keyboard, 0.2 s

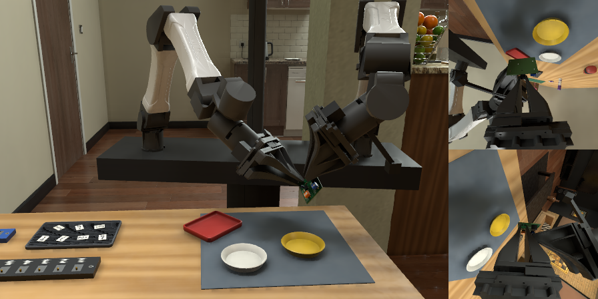R 143 268 709, 69 55 -46, 53 -83 -19, 9. L 160 245 678, -77 63 11, 9 28 -96, 9. Camera 379, 0 28 96, 100 0 0

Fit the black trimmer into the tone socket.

R> x9 L> w1 x5
